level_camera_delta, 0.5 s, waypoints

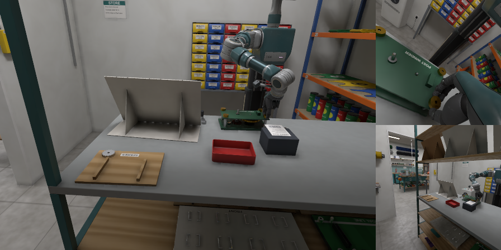R 399 373 1027, 1 100 -1, 13 1 99, 19, tips 15 28 124, 24 63 125, 6 62 124, -10 42 57, -22 42 51. Base. Camera 455, 1 39 92, 100 -2 0

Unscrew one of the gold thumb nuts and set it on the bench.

R500500500500374502483t500513496i499492498m500499500r500501499l501499501 B500500500
